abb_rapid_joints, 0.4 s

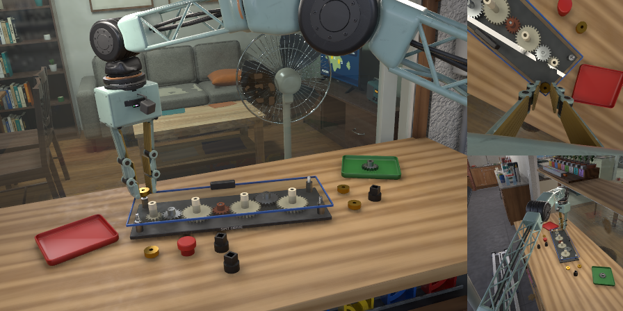R joints -48 60 39 0 80 -155, 741 784 71, 0 0 -100, -39 92 0, 28. Torso joints 13. Base. Camera -227 786 495, 91 -22 -36, -26 -96 -7
MoveAbsJ [-47.8,60.4,39.1,-0.1,80.5,-155.1], vmax, fine, tool0;
g_MoveTo 28.4;
Set_torso [13.2];
Set_base [0.0,0.0,0.0];

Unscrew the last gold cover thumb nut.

MoveAbsJ [-47.8,60.4,39.2,0.0,80.4,-159.5], vmax, fine, tool0;
g_MoveTo 43.4;
Set_base [-0.1,0.1,0.0];
